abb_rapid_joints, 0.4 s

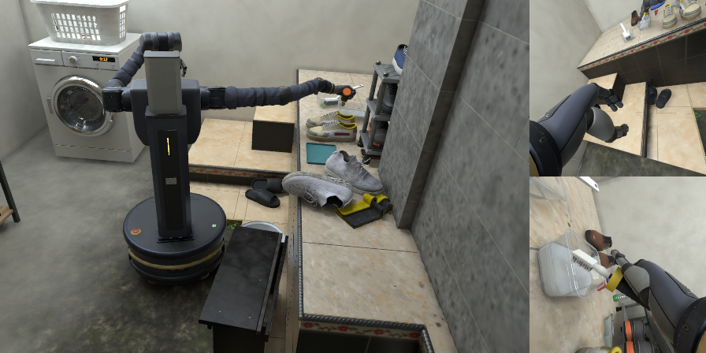R joints 69 85 -69 36 20 -49 38, 272 -997 781, -45 -58 -68, 42 -81 42, 0, tips 65 96 79, 22 51 88, 5 47 83, -12 44 78, -29 46 70. L joints 77 10 -42 80 84 -88 -11, 543 -55 855, -10 -18 -98, -26 95 -14, 34, tips 15 -22 124, 24 -71 126, 7 -71 125, -10 -40 66, -21 -39 60. Torso joints 397. Base. Camera -1680 -69 1564, 83 -19 -53, -19 -98 6
T_ROB_R: MoveAbsJ [69.3,85.1,-69.4,36.3,20.1,-49.0,37.5], vmax, fine, tool0;
T_ROB_R: g_MoveTo 0.0;
T_ROB_R: Set_thumb [65.0,96.3,79.4];
T_ROB_R: Set_index [21.8,50.6,88.2];
T_ROB_R: Set_middle [5.1,47.1,83.0];
T_ROB_R: Set_ring [-11.6,44.3,77.7];
T_ROB_R: Set_little [-29.2,46.2,69.9];
T_ROB_L: MoveAbsJ [76.7,10.2,-42.2,79.8,84.2,-88.2,-10.9], vmax, fine, tool0;
T_ROB_L: g_MoveTo 34.3;
T_ROB_L: Set_thumb [15.0,-22.0,124.4];
T_ROB_L: Set_index [23.6,-71.2,125.6];
T_ROB_L: Set_middle [6.7,-71.4,125.5];
T_ROB_L: Set_ring [-10.0,-40.3,66.2];
T_ROB_L: Set_little [-21.1,-38.9,59.8];
Set_torso [397.3];
Set_base [0.0,0.0,0.0];

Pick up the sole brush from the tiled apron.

T_ROB_R: MoveAbsJ [65.7,80.0,-70.2,27.7,20.1,-43.8,41.2], vmax, fine, tool0;
T_ROB_R: Set_thumb [64.1,95.4,80.0];
T_ROB_R: Set_index [21.8,48.9,84.2];
T_ROB_R: Set_middle [5.1,46.4,77.3];
T_ROB_R: Set_ring [-11.6,44.0,73.4];
T_ROB_R: Set_little [-29.3,46.5,68.7];
T_ROB_L: Set_thumb [15.1,-22.7,124.5];
T_ROB_L: Set_index [23.5,-70.7,125.7];
T_ROB_L: Set_ring [-10.0,-40.4,65.7];
T_ROB_L: Set_little [-20.9,-39.3,59.6];
